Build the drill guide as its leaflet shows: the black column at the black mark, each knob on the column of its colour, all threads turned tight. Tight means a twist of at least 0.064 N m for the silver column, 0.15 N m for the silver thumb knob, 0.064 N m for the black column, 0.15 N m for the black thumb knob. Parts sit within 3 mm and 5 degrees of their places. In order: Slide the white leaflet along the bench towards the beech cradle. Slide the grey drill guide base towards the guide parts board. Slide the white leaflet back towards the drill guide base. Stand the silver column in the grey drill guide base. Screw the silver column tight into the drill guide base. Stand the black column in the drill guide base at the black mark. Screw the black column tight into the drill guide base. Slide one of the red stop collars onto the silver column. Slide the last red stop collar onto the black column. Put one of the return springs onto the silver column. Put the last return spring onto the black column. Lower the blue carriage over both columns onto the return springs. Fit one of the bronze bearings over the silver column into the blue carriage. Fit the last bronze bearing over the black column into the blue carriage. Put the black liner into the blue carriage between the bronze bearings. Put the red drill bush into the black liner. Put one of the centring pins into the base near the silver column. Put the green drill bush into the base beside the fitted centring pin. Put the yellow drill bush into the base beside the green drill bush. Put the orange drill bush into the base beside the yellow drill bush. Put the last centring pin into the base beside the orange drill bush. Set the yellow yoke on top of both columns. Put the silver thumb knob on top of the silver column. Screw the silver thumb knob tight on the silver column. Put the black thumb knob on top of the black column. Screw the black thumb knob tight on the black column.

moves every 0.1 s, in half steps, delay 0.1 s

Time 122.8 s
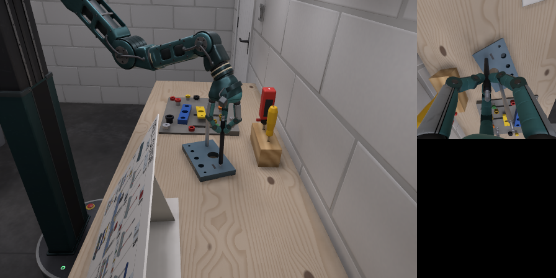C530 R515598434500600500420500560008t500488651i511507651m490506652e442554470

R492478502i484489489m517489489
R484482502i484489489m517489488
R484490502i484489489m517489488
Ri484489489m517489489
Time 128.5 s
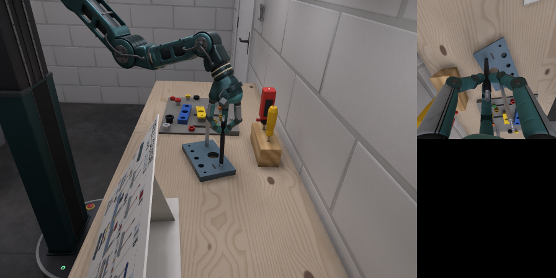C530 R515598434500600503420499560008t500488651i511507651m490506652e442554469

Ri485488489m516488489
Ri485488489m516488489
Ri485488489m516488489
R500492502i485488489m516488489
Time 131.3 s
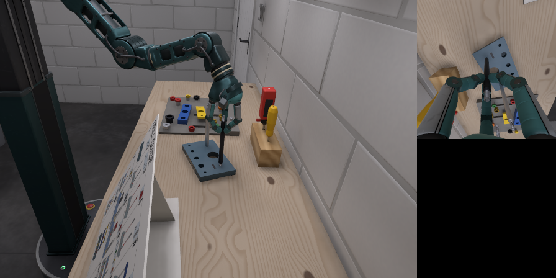C530 R515599434500600503420499560008t500488651i511507651m490506652e442554470

R498506500i485487489m516487489
Ri485487489m515487489
Ri485487489m515487489
Ri485487489m515487489
Ri485487489m515487489
R500500502500524500500t500514492i484487488m516487488
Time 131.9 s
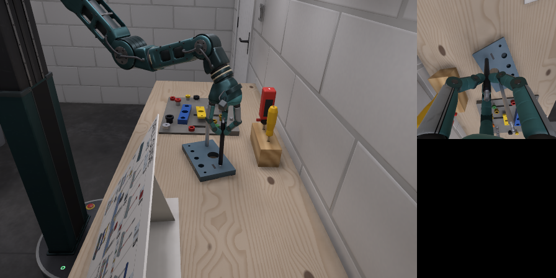C530 R515600434500600503420499560008t500488651i511507651m490506652e442554470

R499502502500566500500i484487488m516487488
R500502502500598500500i484486488m516487488
R500502502500610500500i484487488m516487488
R500500502498604500500i484487489m516487489
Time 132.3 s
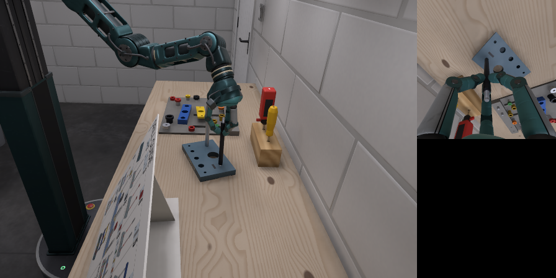C530 R515600434502600503460498592008t500488651i511506651m490506652e447550472

R500500502499594502500i484487489m516487489
R500500502500584502500t500515492i484487489m516487489
R500500502498554500500i484486488m516486488
R500500502498522500500i484486488m516486488
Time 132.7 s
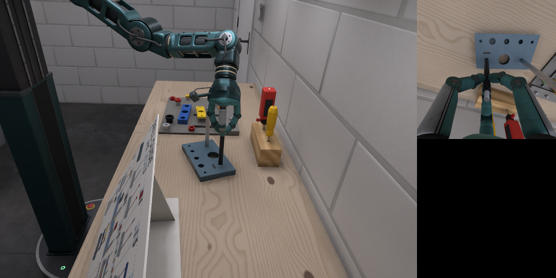C530 R515600434503600501524498597008t500488651i511507651m490506652e456537471

Ri484486488m516486488
Ri484486488m516486488
R500502502t500512494i487489491m513489491
R500502502500496500500t500505498i495496497m505496497
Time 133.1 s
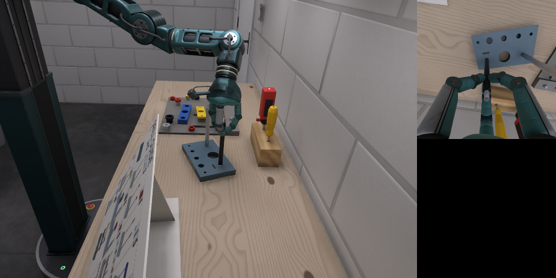C530 R515600434503600500529499596008t500488651i511507651m490506652e456536471

R500502502500494500500t500499500i501500500m499500500
R500502502500492500500t500499500
R500500502502486501500t500498500i501501500m499501500
R500492500511456502500t500498500i502501500m498501500
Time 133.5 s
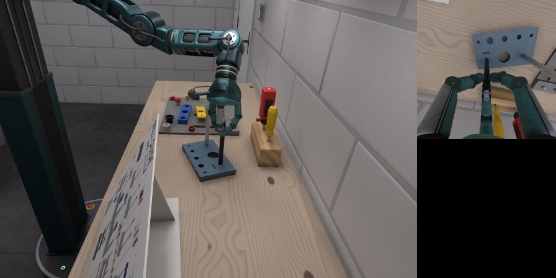C530 R515600434503600500525499597012t500486652i513507651m488507652e456537472

R500482498521424501500t500498499
R501484494526408504500
R503492493527404508500
R503498495523402511500
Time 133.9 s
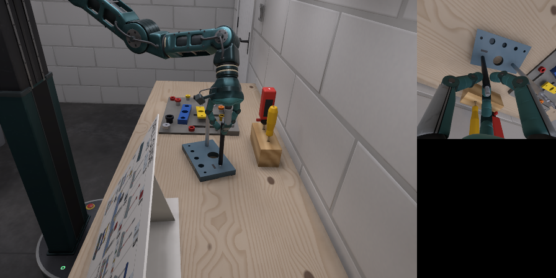C530 R515597434495599516469484594016t500483651i514508652m487508652e452539466

R506500499517406510500m498501500
R504500499508438506500t500499501
R500498500502478501500i501501501m498501500
Rt500499501
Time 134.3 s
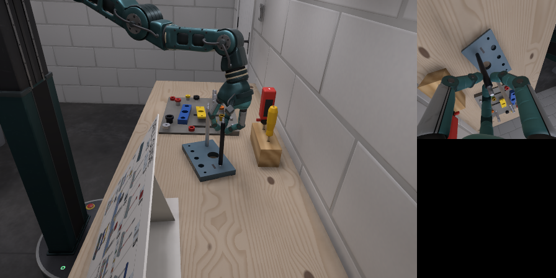C530 R516597434478596518427471562018t500483652i514508652m485509652e455530462

Rt500499500
R500500498t500499500
R501500498500500500500
Rt500504500i496498500m504498500
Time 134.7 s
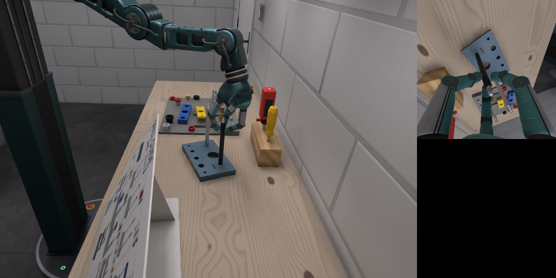C530 R515597434478596519427472562020t500482652i515509652m484509652e455530462

hold
Rt500504500i496497500m504498500
Rt500504500i495497500m504497500
Rt500502500i500500499m504497500
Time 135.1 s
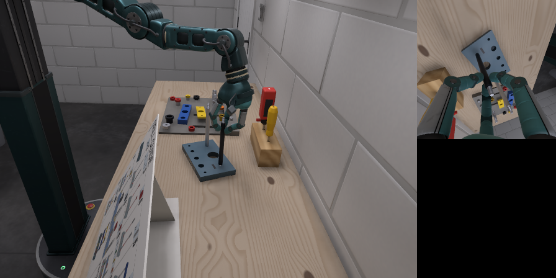C530 R515597434478596518427472562013t500485652i513507653m488507653e455530462

Rt500502499i496498498m503498498
Rt500508496i488493493m511494493
Rt500511494i484491490m514492490
R498500500500522500500i485491491
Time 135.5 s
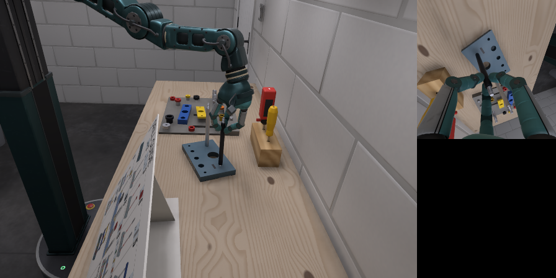C530 R515597434478596519427472562009t500487652i511507652m489506652e455530462

R496500499500568500500m513492492
R496500499500604500500
R496500499500616500500t500511495i485491491m514492492
R494500501500618500500t500512494i483490490m516491490
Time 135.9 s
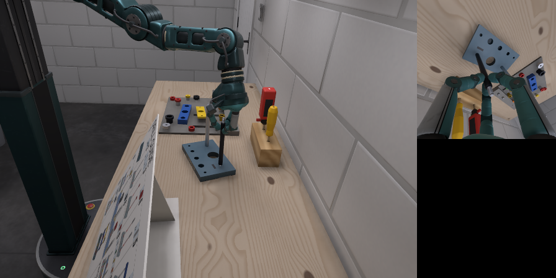C530 R515597434495596528480472594009t500487652i511506652m489506652e455531462

R495500503500618502500t500514493i481489488m518490489
R495500503500618502500t500514492i481489487m519489487
R497500505500618500500
R497500505500618500500
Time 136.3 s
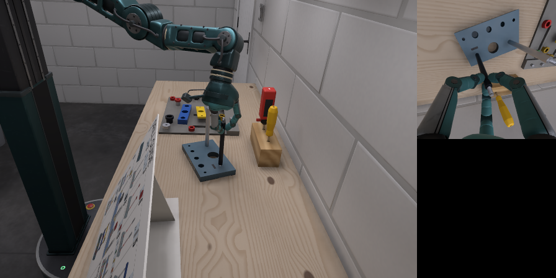C530 R515597434516596524552472581008t500487651i511506652m490506652e455531462

R497500507502618500500
R499500506502618500500
R499500506502618501500
R501498506502618501500
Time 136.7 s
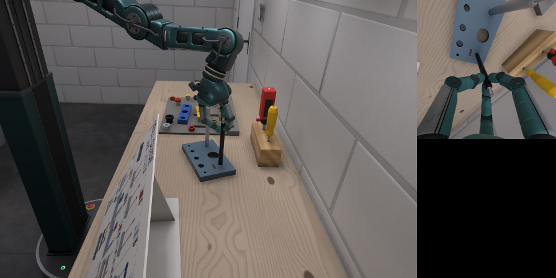C530 R515598434529596500596471501008t500487651i511506652m490506652e456530462

R501500506500618500500
R503500505500616500500
R503498505502618500500
R505500503501618498500
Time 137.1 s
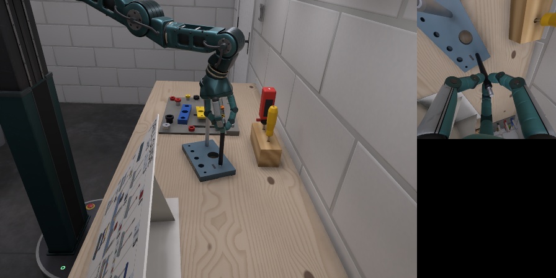C530 R515598434517596478561472426008t500487651i511506652m490506652e456528462

R505500503500618498500
R505498503500618498500
R506500501502618500500
R506500499502618500500
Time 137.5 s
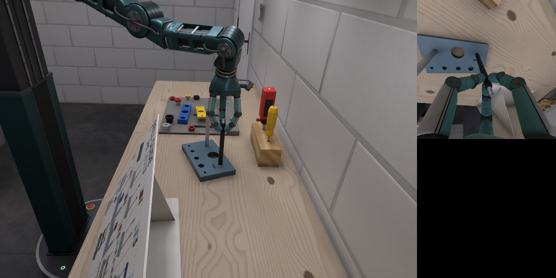C530 R515598434494596472482471406008t500488651i511506652m490506652e456528462

R504498499500618498500
R503500497498618499500
R503500497498618499500
R503500497498618500500
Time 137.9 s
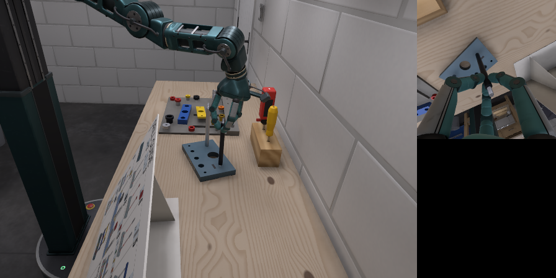C530 R515598434474596487415471455008t500487651i511506652m490506652e456529462

R501500496500618500500
R501500496498596499500
R501500498498550499500
hold
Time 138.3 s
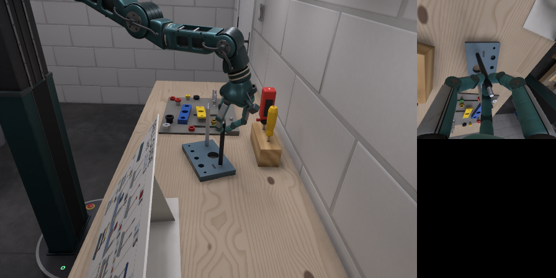C530 R516598434472596505405472514008t500488651i511506652m490506652e456529462

hold
R500500502498496500500t500511494i484490490m515491490
R500498502498494500500t500504498i494496497m506497497
R500498502499490502500t500499500i501500500m499500500
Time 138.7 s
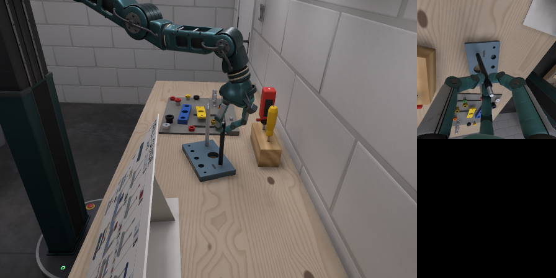C530 R516598434473596505405472515008t500487651i511506652m490506652e455530462

R500500502499480502500t500499500
R499500502498444500500t500498500i501501500m499501500
R497500503498404500500t500498500i501500499m498501500
R497500503500386500500t500498500i501501499
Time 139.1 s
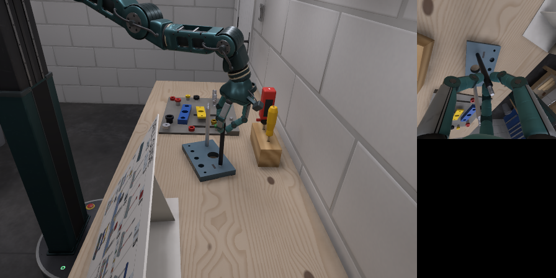C530 R515598434472596496405472487013t500485652i514508653m488507652e455530462

R499500502500384502500
R496500501500384500500
R497500503500382500500i501501500m498501500
R494500501500384502500
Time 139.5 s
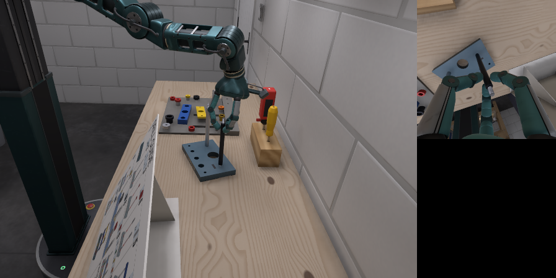C530 R515598434488596474459471414016t500484652i515509652m486508652e455530462

R496498501500384502500t500499500m498501500
R494500499500384502500
R496500499502384500500t500498500
R495500497500384500500t500499501
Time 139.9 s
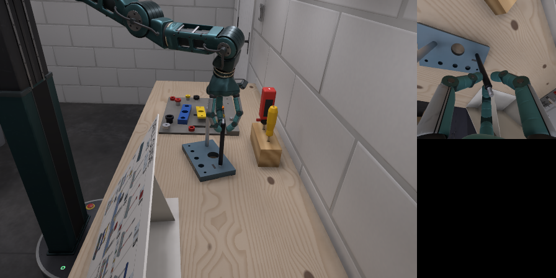C530 R515598434509596472530471409019t500483652i516509652m485509652e456529462

R495500497500382502500t500499501
R496500499500382502500i501500500m499500500
R498498499500384500500
R500500498500384500500
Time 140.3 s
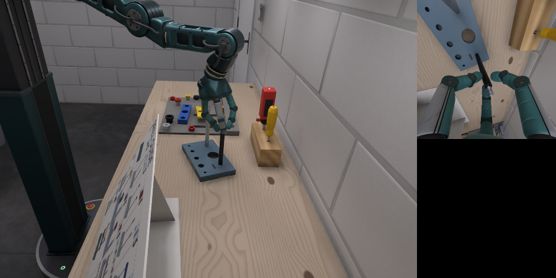C530 R515598434527596490589471465020t500481652i516509652m484509652e456528461

R501498498498384500500
R501498498498382500500
R502500500498382500500
R502500500500384500500
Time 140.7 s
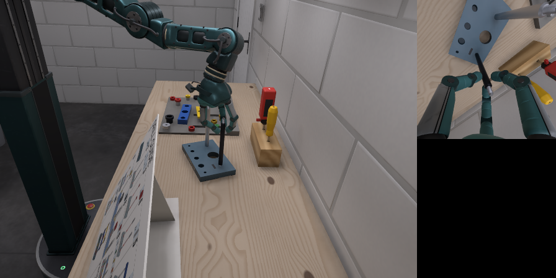C530 R515597434524596516578471555021t500481652i516509652m484509652e456530462

R504502499500384500500
R503500497498382500500
R504500499498384500500
R506500501500384500500
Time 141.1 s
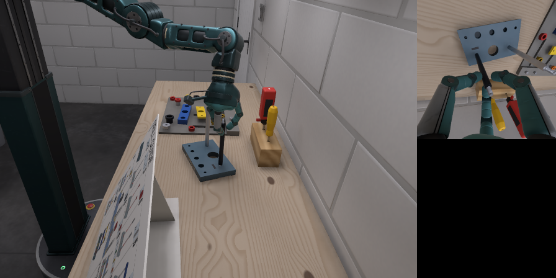C530 R515597434502596529508471595021t500481652i516509652m484509652e456530462

R504500501500384498500
R504500501500384498500
R504502501500392498500
R504500499500432498500
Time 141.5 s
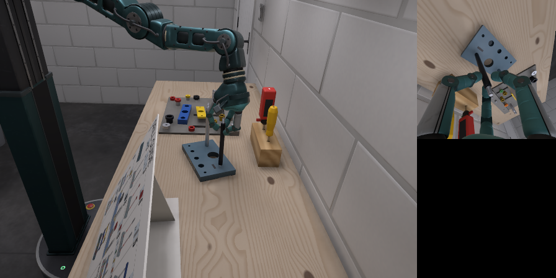C530 R515597434482596523440471575021t500481652i516509652m484509652e456530462

hold
hold
hold
R500498500500500500500t500503500i498499500m502499500
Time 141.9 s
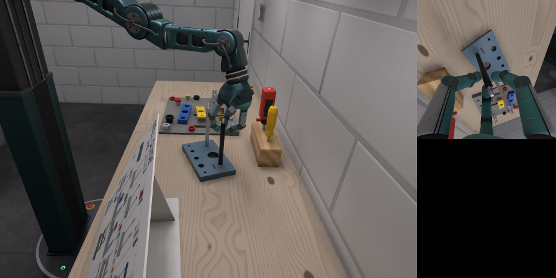C530 R516598434479596518426472561021t500481652i516509652m484509652e455530462

Rt500505500i496498500m504498500
Rt500505500
Rt500505500i496498500m504498500
Rt500501500i496498500m504498500
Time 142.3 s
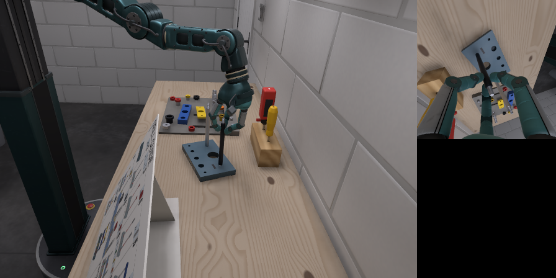C530 R516597434479596518426472561013t500486653i513508652m487507652e455530462

Ri501500500m504498500
Rt500504498i496498498m503498498
Rt500511495i489493494m510494494
Rt500514493i485491491m513492491
hold
